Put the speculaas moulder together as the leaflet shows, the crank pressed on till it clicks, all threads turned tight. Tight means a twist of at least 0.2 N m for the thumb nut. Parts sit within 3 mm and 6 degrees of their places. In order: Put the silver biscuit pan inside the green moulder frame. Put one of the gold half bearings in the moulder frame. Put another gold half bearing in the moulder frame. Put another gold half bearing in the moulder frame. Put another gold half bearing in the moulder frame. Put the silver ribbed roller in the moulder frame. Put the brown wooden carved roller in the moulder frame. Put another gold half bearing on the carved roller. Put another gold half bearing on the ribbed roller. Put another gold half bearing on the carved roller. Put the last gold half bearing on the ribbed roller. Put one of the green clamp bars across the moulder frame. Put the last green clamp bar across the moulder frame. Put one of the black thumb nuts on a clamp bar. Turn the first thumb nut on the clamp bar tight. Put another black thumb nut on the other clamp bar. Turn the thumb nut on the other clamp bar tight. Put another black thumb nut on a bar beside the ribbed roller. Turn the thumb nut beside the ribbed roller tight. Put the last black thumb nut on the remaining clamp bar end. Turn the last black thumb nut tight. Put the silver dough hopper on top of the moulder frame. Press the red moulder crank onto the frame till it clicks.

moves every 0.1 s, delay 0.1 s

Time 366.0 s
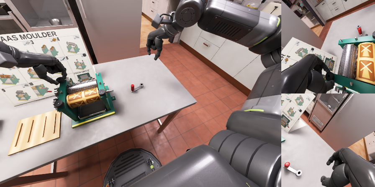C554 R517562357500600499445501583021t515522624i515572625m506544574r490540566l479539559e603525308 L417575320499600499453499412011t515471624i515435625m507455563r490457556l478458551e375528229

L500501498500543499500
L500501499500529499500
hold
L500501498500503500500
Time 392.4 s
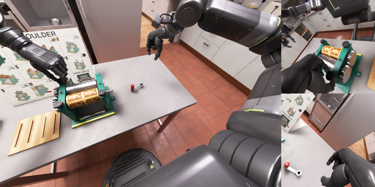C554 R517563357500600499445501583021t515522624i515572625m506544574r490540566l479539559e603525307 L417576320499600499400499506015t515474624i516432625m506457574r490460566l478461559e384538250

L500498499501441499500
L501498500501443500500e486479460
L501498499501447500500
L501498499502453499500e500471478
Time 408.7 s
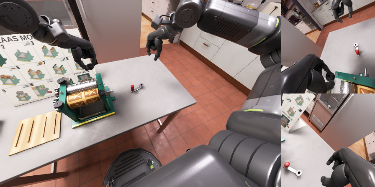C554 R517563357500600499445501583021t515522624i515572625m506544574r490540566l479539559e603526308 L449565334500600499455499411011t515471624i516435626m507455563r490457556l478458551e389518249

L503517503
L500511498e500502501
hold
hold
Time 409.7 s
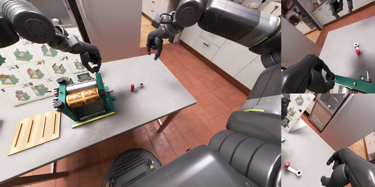C554 R517562357500600499445501583021t515522624i515572625m506544574r490540566l479539559e603525307 L451571336500600500455500411011t515471624i516435626m507455563r490457556l478458551e391520253

hold
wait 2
L500499498500499499500
L501499498501499498500
hold
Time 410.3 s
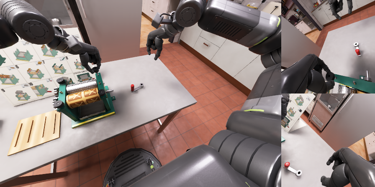C554 R517562357500600499445501583021t515522624i515572625m506544574r490540566l479539559e603525307 L451571335500600500455500411011t515471624i516435626m507455563r490457556l478458551e391520252

L500499498
hold
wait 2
L499500499
L499501499
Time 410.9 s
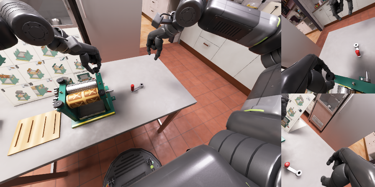C554 R517562357500600499445501583021t515522624i515572625m506544574r490540566l479539559e603525307 L451571335501600501456501410011t515471624i516435626m507455563r490457556l478458551e390520252

L499502499
L499502499
L499502499
L500503498
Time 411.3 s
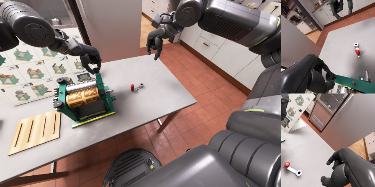C554 R517562357500600499445501583021t515522624i515572625m506544574r490540566l479539559e603525307 L451572335501600501456501410011t515471624i516435626m507455563r490457556l478458551e390521252

L500504498
L500504498
L499504499
L499504499
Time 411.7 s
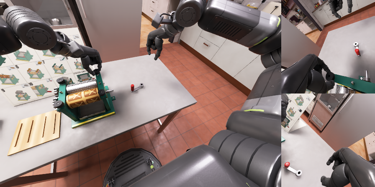C554 R517562357500600499445501583021t515522624i515572625m506544574r490540566l479539559e603525307 L451574335501600501456501410011t515471624i516435626m507455563r490457556l478458551e390522252

L499503499
hold
L499501499
hold
L499499499
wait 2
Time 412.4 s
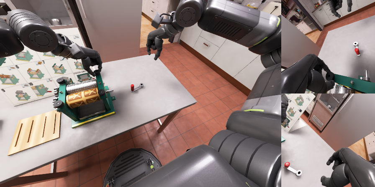C554 R517562357500600499445501583021t515522624i515572625m506544574r490540566l479539559e603525308 L451575335501600501456501410011t515471624i516435626m507455563r490457556l478458551e390522252

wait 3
L500500499500517500500
L500500499500533500500
L499500499500543500500
L499500499500545500500
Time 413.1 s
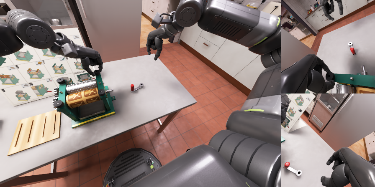C554 R517562357500600499445500583021t515522624i515572625m506544574r490540566l479539559e603525308 L451575335501600500438501422011t516471624i516435626m507455563r490457556l478458551e389528254

L500500499500546500500e517524524
L500500498500544499500
L500499498500531499500
hold
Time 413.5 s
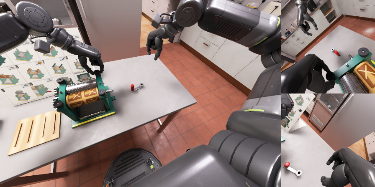C554 R517562357500600499445500583021t515522624i515572625m506544574r490540566l479539559e603525307 L451575335501600500404501471011t516471624i515435626m507455563r490457556l478458551e394537262

L500500498500503500500
hold
hold
Lt500492498i501509498
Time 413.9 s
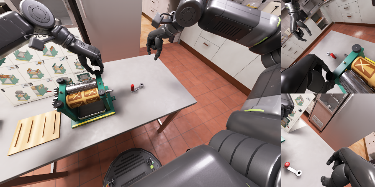C554 R517562357500600499445500583021t515522624i515572625m506544574r490540566l479539559e603525307 L451575335502600500401502483011t516471624i515435626m507455563r490457556l478458551e396539265

Lt500499500i500501500
Lt500501500i500499500
Lt500501500i500499500
Lt500502500i500498500
Lt500502500i500498500
Lt500505500i500496500m500501504r500501502l500501501
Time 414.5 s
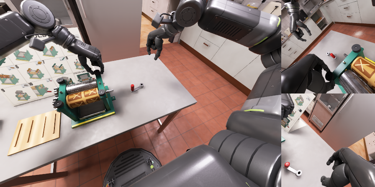C554 R517562357500600499445501583021t515522624i515572625m506544574r490540566l479539559e603525307 L452575335502600499401501484014t516473624i515432626m507455563r490457556l478458551e397539265

Lt500504500m500502507r500502506l501502505
L499498499m500502507r500501505l500502504
Lm500500506r500501503l501502504
Li500501499m500499505r500500502l501502503
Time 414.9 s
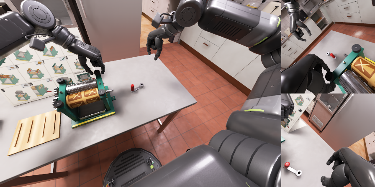C554 R517562357500600499445501583021t515522624i515572625m506544574r490540566l479539559e603525307 L451575335502600499401501483019t515477624i515429626m507457569r490459560l478460555e397539265

Lm500500502r500500502l501501503
Lm499500502r500500502
Lr500500502
L497499501500497500500r500500502l500500501
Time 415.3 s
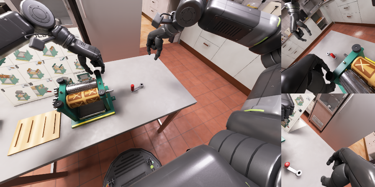C554 R517562357500600499445501583021t515522624i515572625m506544574r490540566l479539559e603525307 L451575335502600499401501483019t515477624i515430625m506457573r490459563l479462558e397539265

L491499507501491501500r500500502
L489499502501486502500l500499501
L494498482500484501500r500501501e478491477
L506499474500484500500
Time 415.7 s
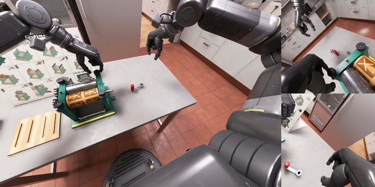C554 R517562357500600499445501583021t515522624i515572625m506544574r490540566l479539559e603525307 L449575336500600500405500470020t515477624i515428625m506457574r490459565l479461559e395538263

L520499487500484500500
L521500508500484500500i501507500
L506499526500484500500i500502500
L487500523500483500500
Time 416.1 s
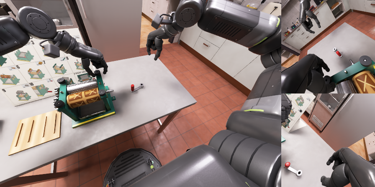C554 R517562357500600500445500583021t515522624i515572625m506544574r490540566l479539559e603525308 L455575335500600500414500450021t517479625i515429625m506457574r490460566l479461559e391535259

L474499504501483500500t496495499e488494486
L480499483501484499500t496493499e480488475
L499498470501484500500t499498500
L518498477500484500500
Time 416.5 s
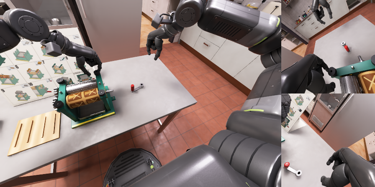C554 R517562357500600499445501583021t515522624i515572625m506544574r490540566l479539559e603525307 L448575335500600500428500431020t515477624i515427626m506457574r490460566l479461559e389531255

L527499498499484500500
L515499518500484500500i501509499
L493500526500484500500i500503500
L477500515500484500500i500501500e502493498
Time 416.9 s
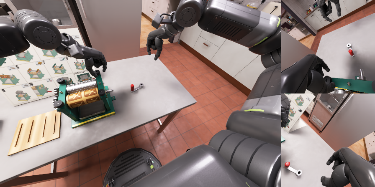C554 R517562357500600499445500583021t515522624i515572625m506544574r490540566l479539559e603525308 L455575336500600500445500416021t516479625i515430625m506457574r490460566l479461559e391525255

L473500493501484500500i500499500e491489484
L488499477501484500500t496493499e491483480
L512499473500484500500t499498499e501480489
L526497488500484501500e517478506
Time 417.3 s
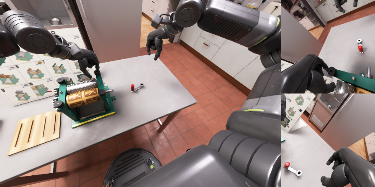C554 R517563357500600499445501583021t515522624i515572625m506544574r490540566l479539559e603525307 L448576333500600500466500406020t515477624i515427625m506457574r490460566l479461559e390521250

L525499510500484500500t500501500i501506500e526486520
L507499523500484500500i501509499e522493519
L482500520500484500500i500503500e509498508
L471500503500487500500e495499494
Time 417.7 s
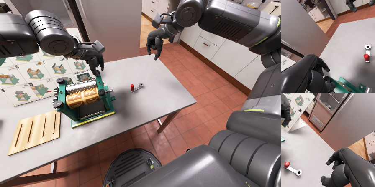C554 R517562357500600499445500583021t515522624i515572625m506544574r490540566l479539559e603525307 L454575338500600500487500401022t516480625i515430625m506457574r490460566l479461559e396515255

L476499483500492500500t496495499i500499500e487497484
L497499475t496492499e491494486
L520498479t500498500e506490499
L528499496
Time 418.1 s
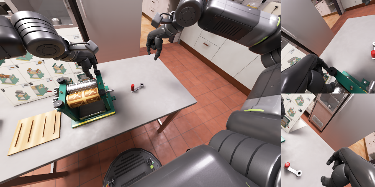C554 R517562357500600499445501583021t515522624i515572625m506544574r490540566l479539559e603525308 L449575332501600500497500400020t514477624i515428625m506457574r490460566l479461559e394513251

L523500515i501506499
L503500523i501509499
L479499518i500503500
L471499501501500500500
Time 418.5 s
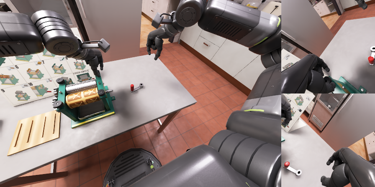C554 R517562357500600499445500583021t515522624i515572625m506544574r490540566l479539559e603525307 L454575338500600499497499400021t517479625i515429625m506457574r490460566l479461559e399513256

L476499482i500500501
L497499475t494492499e490494485
L521499479t499498500e506490499
L529499496i500500499e517492512
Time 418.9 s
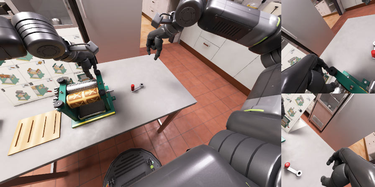C554 R517562357500600499445501583021t515522624i515572625m506544574r490540566l479539559e604525308 L449576332500600501497501400020t514477624i515428626m506457574r490460566l479461559e394513251

L522499515i501505499e519501520
L502499523i501508499e510507515
L479499517i500503500e496508502
L471500501i500501500
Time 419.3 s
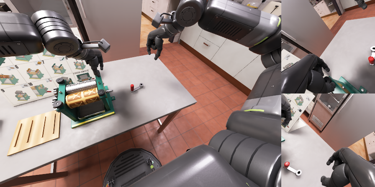C554 R517562357500600499445500583021t515522624i515572625m506544574r490540566l479539559e603525307 L454575338500600500497500400021t517479625i515429625m506457574r490460566l479461559e399512256

L476500483
L497500475t495492499
L520499479t499498499
L529498496e517492512
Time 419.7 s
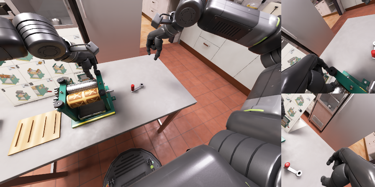C554 R517562357500600499445501583021t515522624i515572625m506544574r490540566l479539559e603525308 L449576332500600500497500400019t515477625i515428626m506457574r490460566l479461559e394513251

L522499515
L502499523i501508499
L479499518i500502500
L471499501
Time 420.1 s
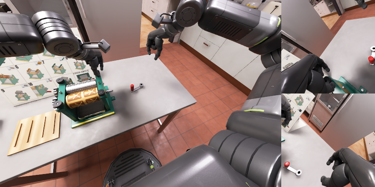C554 R517562357500600499445500583021t515522624i515572625m506544574r490540566l479539559e603525307 L454576338500600500497500400021t516479624i515429625m506457574r490460566l479461559e399513256

L476500482
L497500475t495492500e491494486
L520499479t499498500e506490499
L529498496e516493512
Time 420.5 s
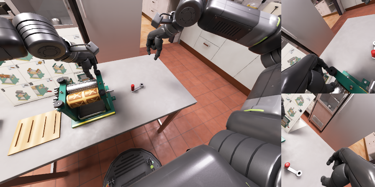C554 R517562357500600499445501583021t515522624i515572625m506544574r490540566l479539559e604525308 L449576332500600500497501400019t514477624i515428626m506457574r490460566l479461559e394514251

L523499515i501505499e519501520
L502499523i501508499e511506515
L479499518i500502499e497507502
L470499501
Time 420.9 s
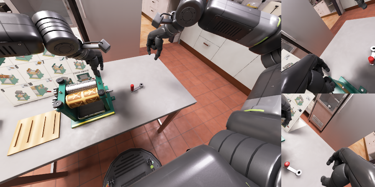C554 R517562357500600499445500583021t515522624i515572625m506544574r490540566l479539559e603525307 L454576338500600500497500400021t516479625i515429625m506457574r490460566l479461559e399512256

L476500482
L497500475t495492499
L520499480t499498500i500500501
L529498496
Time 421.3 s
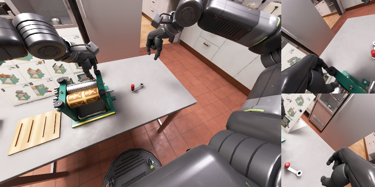C554 R517562357500600499445501583021t515522624i515572625m506544574r490540566l479539559e604525308 L449576332500600500497500400019t514477624i515428625m506457574r490460566l479461559e394513251

L523499515t501501500
L502500523i501508499e513503515
L478499518i500502499e497507502
L474499504e489505493
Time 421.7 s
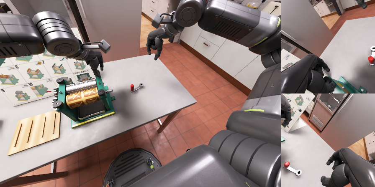C554 R517562357500600499445500583021t515522624i515572625m506544574r490540566l479539559e603525307 L454576338500600500497500400021t517480625i515430625m506457574r490460566l479461559e399513256

L488499491t495495499
L504499487t494491499
L508499490
Lt500499500
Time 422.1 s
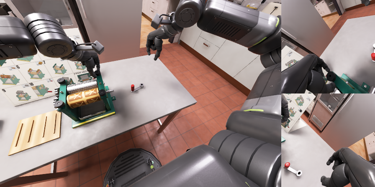C554 R517563357500600499445501583021t515522624i515572625m506544574r490540566l479539559e603525308 L451576336500600500497500400019t515477624i515430625m506457574r490460566l479461559e397514254

hold
L499499498t501501500
L498499498
L492498495
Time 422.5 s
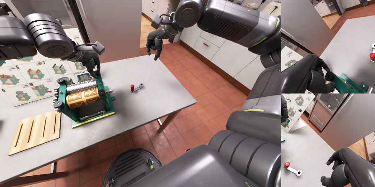C554 R517563357500600499445501583021t515522624i515572625m506544574r490540566l479539559e603525308 L451576335500600500497500400018t515477624i515430625m506457574r490460566l479461559e396513254

L488497491
L501498488499500499500
L520498489
L524499504e517495514
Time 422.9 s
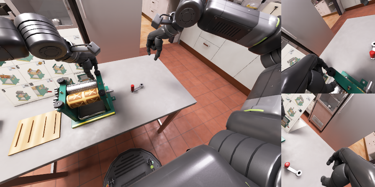C554 R517563357500600499445501583021t515522624i515572625m506544574r490540566l479539559e603525308 L450576332501600500498500400021t515477624i514425625m506457574r490460566l479461559e394513251

L515500519i501507500
L490499522i500505500
L473499511i500501500
L472499491501500500500
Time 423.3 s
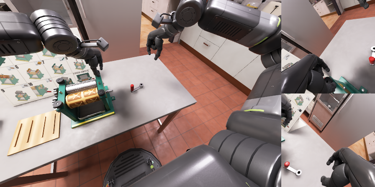C554 R517562357500600499445500583021t515522624i515572625m506544574r490540566l479539559e602525307 L452575338501600499497499400023t520481625i515429625m506457574r490460566l479461559e398513256

L483500476t493493500
L509500476t497496500e498491491
L528498486
L527498507t501500500
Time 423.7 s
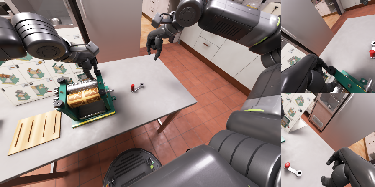C554 R517562357500600499445501583021t515522624i515572625m506544574r490540566l479539559e604525308 L450575332500600500497500400021t514477625i514425626m506457574r490460566l479461559e394513251

L516499521i502508500
L490499522i501506500
L472500511i500502500
L472500491
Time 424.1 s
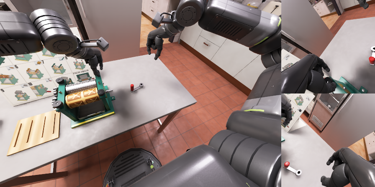C554 R517562357500600499445500583021t515522624i515572625m506544574r490540566l479539559e603525307 L453575338501600499497499400022t520481625i516430626m506457574r490460566l479461559e398513256

L484500476t493494499e485494480
L509499476t497496499e498490491
L527498487t499499500e512492507
L527499506i500501500e518499518
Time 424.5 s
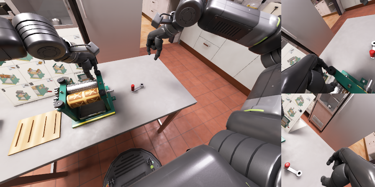C554 R517562357500600499445501583021t515522624i515572625m506544574r490540566l479539559e604525308 L450576332500600500498500400021t515477624i514425626m506457574r490460566l479461559e394513251

L516499521i502508499e517503519
L490498522
L472500511
L472500491
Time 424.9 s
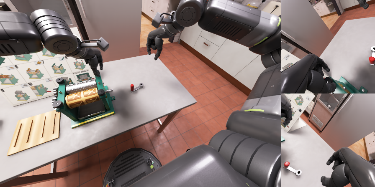C554 R517562357500600499445500583021t515522624i515572625m506544574r490540566l479539559e603525307 L453575338501600499497499400023t519481625i516429625m506457574r490460566l479461559e398513256

L483500476t494493499i499500500
L509499475
L527498486e512490506
L527499507t501500500
